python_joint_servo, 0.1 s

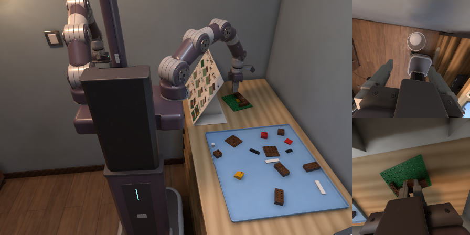R joints 46 59 16 65 0 40 -141, 407 -549 82, 0 0 -100, 100 7 0, 14. L joints 5 32 16 95 0 37 -5, 477 226 196, 0 0 -100, 0 -100 0, 94. Torso joints 800. Base. Camera -867 -187 886, 79 0 -62, -3 -100 -4
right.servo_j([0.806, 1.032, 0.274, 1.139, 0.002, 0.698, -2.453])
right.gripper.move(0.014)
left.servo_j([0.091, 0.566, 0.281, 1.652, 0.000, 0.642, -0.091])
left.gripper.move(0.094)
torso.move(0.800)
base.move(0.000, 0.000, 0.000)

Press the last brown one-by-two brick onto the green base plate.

right.servo_j([0.783, 1.092, 0.245, 1.070, 0.013, 0.734, -2.568])
right.gripper.move(0.000)
base.move(0.000, 0.000, 0.001)
